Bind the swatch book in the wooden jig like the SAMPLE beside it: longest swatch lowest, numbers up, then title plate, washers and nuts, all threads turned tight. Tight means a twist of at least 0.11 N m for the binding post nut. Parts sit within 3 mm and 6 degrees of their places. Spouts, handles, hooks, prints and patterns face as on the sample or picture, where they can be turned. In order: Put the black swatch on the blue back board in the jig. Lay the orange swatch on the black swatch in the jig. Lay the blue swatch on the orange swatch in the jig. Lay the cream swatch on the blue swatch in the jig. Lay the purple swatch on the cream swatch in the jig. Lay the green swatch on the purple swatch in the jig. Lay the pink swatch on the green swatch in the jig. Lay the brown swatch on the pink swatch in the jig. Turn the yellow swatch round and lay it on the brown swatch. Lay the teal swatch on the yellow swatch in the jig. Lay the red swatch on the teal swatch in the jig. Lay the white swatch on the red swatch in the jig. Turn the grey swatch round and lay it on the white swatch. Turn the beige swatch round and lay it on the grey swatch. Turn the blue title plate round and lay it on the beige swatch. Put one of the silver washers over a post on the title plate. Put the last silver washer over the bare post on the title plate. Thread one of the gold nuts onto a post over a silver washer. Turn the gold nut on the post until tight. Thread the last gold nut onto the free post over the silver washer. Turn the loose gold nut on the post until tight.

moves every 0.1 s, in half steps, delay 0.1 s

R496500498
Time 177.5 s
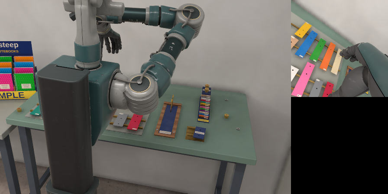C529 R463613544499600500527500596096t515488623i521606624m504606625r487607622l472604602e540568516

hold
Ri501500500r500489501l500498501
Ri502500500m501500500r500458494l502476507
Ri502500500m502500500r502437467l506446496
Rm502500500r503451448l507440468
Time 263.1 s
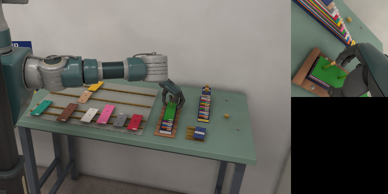C529 R540681571501600493598498480052t515513624i524580625m506580626r491540566l479539560e511605499

R495428496
R476432496
R455446494
R425472492502498501500
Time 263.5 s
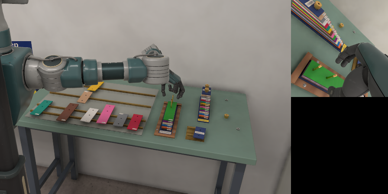C529 R535667570501600494598498480052t515513624i524580625m506580626r491540566l479539560e512605495

R403496489
R393510486502498501500
R392516488502498501500
R393520486502498501500e494492524
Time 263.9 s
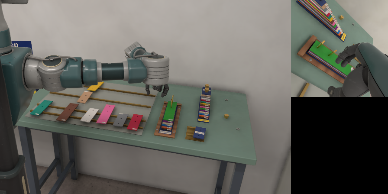C529 R513668568501600496598498481052t515513624i524580625m506580626r491540566l479539560e512605496

R392522488502498501500e493486532
R393524486502498501500
R394522487
R394522489502498501500
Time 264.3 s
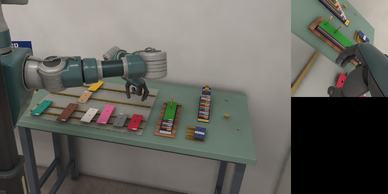C529 R490673565501600497598499483052t515513624i524580625m506580626r491540566l479539560e510603505

R394522489504498502500
R397522486
R407520488
R428516491502498501500
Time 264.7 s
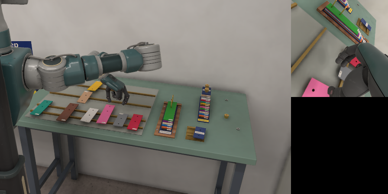C529 R469678563501600499599499483052t515513624i524580625m506580626r491540566l479539560e504602520

R450510494
R476504496
R493500497
hold
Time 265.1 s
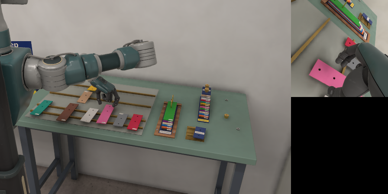C529 R462680562500600500599500484052t515513624i524580625m506580626r491540566l479539560e501603525

hold
R500510500
R500520500501500498500
R501526498
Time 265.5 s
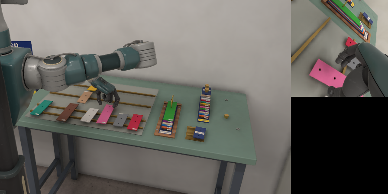C529 R463682562500600500599500484052t515513624i524580625m506580626r491540566l479539560e501604526

R501526498499500497500e493506510
R501524498e493502510
R498520499t500503500i500497500m500497500
R499510497t500505500i500495500m500495500
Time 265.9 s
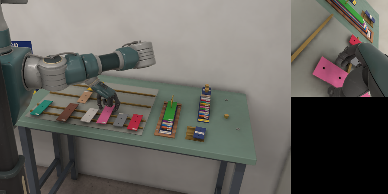C529 R463687562502600499599498484051t515514624i524579625m506579626r491540566l479539560e500605528

R501502498t500505500i500495500m500495500
Rt500504500i500495500m500494500
Rt500499500i500495500m500494500
Rt500502500i500499500m500499499
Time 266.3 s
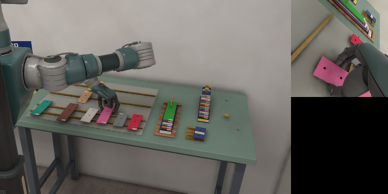C529 R463688562502600499599498484042t515516624i524574625m506573626r491540566l479539560e500605528

Rr499500499l500500499
R497496497t500504500r499501498l500500498
R497482497t500505500i499499500m500499500
R501466498m500498500r500500498l500500498
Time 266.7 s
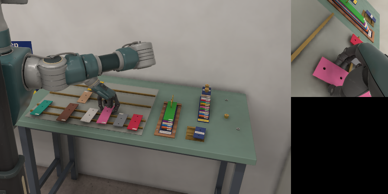C529 R463685562501600499599499484042t515517625i524575626m507575625r490541564l478539558e500605527

R513444499
R530430500
R558440501500502500500
R584460501
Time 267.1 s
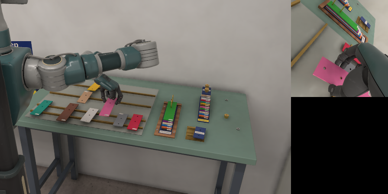C529 R471674562501600500599499484042t515517625i523575626m507575625r490540563l478539557e505601518

R597474503502502501500
R601478504502502501500
R598480505
R598482505501502498500
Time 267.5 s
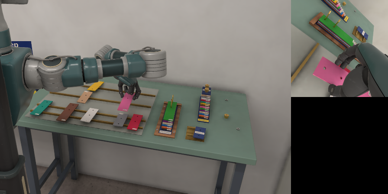C529 R493669564500600500598500482042t515517625i523575626m507575625r490540563l478539557e511604500

R599486503501504498500
R601488504
R596496504
R585504504502502501500
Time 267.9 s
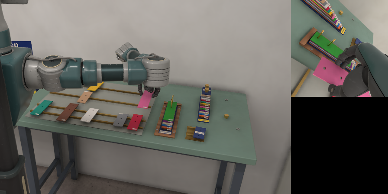C529 R515667565501600500598499481042t515517625i523575626m507575625r490540563l478539557e512606491

R565506502
R543504501
R520502500
hold
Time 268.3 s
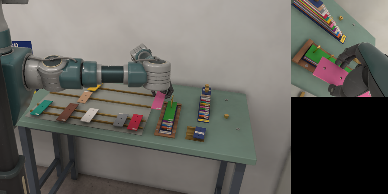C529 R526668566500600500598500480042t515517625i523575626m507575625r490540563l478539557e513607489

R496500498501500498500
hold
R498498499
R509498504
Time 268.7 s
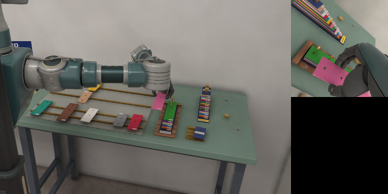C529 R526668566501600500598499480042t515517625i523575626m507575625r490540563l478539557e513607489

R523500508
R536500511503500499500
R545500513
R545502513
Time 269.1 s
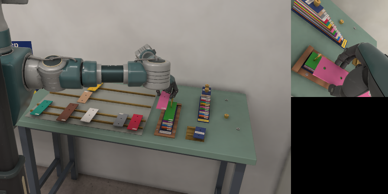C529 R533668569501600501598499480042t515517625i523575626m507575625r490540563l478539557e512607490

R538504512501500498500
R525508508
R510512502
R501510498e498496504
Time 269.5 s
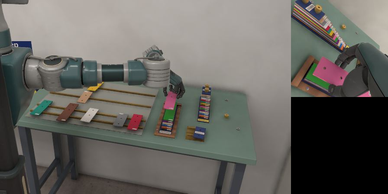C529 R540671571501600501598499480042t515517625i523575626m507575625r490540563l478539557e512606493

R498506499e497496503
R498504499e497498501
Re497500501
hold
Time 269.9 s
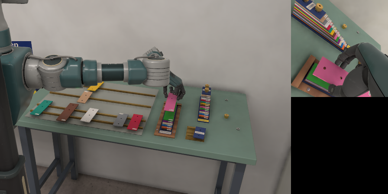C529 R540672571502600502598499480042t515517625i523575626m507575625r490540563l478539557e512606493

hold
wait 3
R497500497
R497502497
R497502497
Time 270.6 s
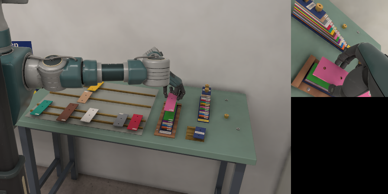C529 R540672571502600502598499480042t515517625i523575626m507575625r490540563l478539557e512606493

R498502499
R498500499
hold
hold
R497500497
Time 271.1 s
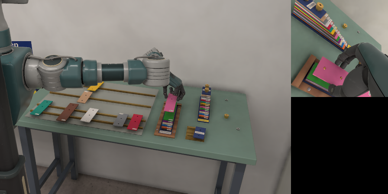C529 R540673571502600502598499480042t515517625i523575626m507575625r490540563l478539557e512606493

R497504497
R499508497
R498508499
R496508498
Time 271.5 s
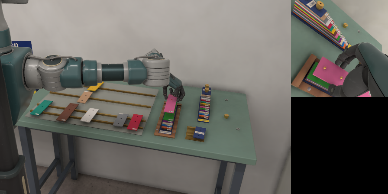C529 R540675571502600502598499480042t515517625i523575626m507575625r490540563l478539557e512606493

R497506497
R499506497
R499508497
R498512499
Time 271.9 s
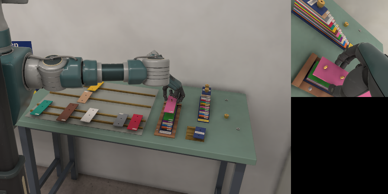C529 R540676571501600502598499480042t515517625i523575626m507575625r490540563l478539557e512606494

R496514498
R497514497
R499514497503500499500
R499514497
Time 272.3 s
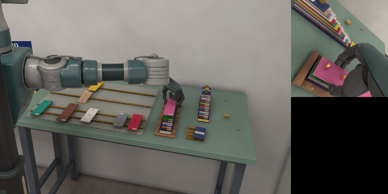C529 R540680571502600502598499480042t515517625i523575626m507575625r490540563l478539557e512606495

R499514497
R498512499
R498508499t500502500i500499500
Rt500501500m500499500
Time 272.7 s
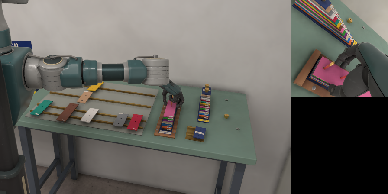C529 R540683571502600503598499480042t515517625i523575626m507575625r490540563l478539557e512607495

R496500498t500499500i500501500m500501500
Rt500499500i500502500m500502500
Rt500498500i500503500m500502500
Rt500497500i500503500m500503500
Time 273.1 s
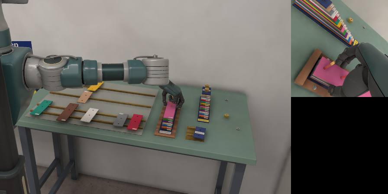C529 R540683571502600503598499480046t515516625i523577626m507576626r490540563l478539557e512607496

Rt500496500i500505500m500505500r500500501l500500501
Rr500500502l500500502
hold
Rr500500502
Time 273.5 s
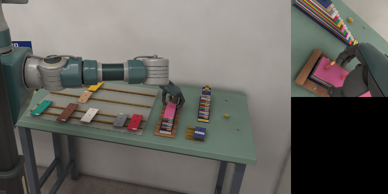C529 R540683571502600503598499480054t515512625i523581626m507581626r490540565l478539559e512607496

Rl501500501
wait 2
R499482497
R497462497
R497442497500500500500
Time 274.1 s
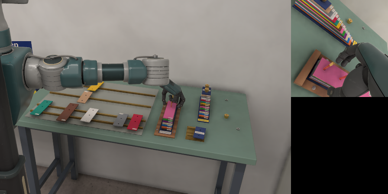C529 R540680571502600503598499480054t515512625i523581626m507581626r490540566l479539559e512607494

R494430498
R474436495
R450452494
R423474491
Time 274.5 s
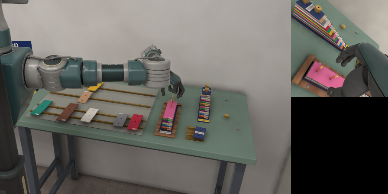C529 R534667571502600503598499480054t515512625i523581626m507581626r490540566l479539559e512606491

R403494489
R394506487497500501500
R394510489
R392512488
